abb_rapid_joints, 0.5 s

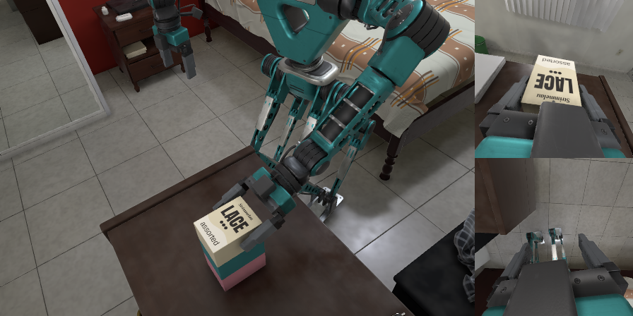R joints 97 40 -84 105 -82 99 -114, 430 -150 211, 0 0 -100, 0 -100 0, 94. L joints -67 140 25 82 -45 -23 171, 684 311 155, 91 -22 -34, -24 -97 0, 94. Torso joints 81. Camera 903 611 749, -44 -52 -73, -69 72 -10
T_ROB_R: MoveAbsJ [97.4,40.1,-84.2,105.0,-81.7,98.7,-114.2], vmax, fine, tool0;
T_ROB_R: g_MoveTo 94.0;
T_ROB_L: MoveAbsJ [-66.6,140.3,25.2,82.1,-45.2,-22.6,170.5], vmax, fine, tool0;
T_ROB_L: g_MoveTo 94.0;
Set_torso [81.0];

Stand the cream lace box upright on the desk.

T_ROB_L: g_MoveTo 85.5;
